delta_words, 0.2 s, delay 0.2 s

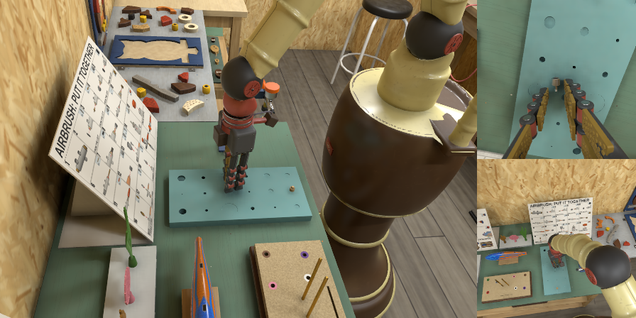R 46 665 639, 1 100 0, 40 -1 -92, 25. Base. Camera 713, 7 68 73, 100 -10 0

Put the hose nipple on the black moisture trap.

R down 6 tipaway 0 B500500500
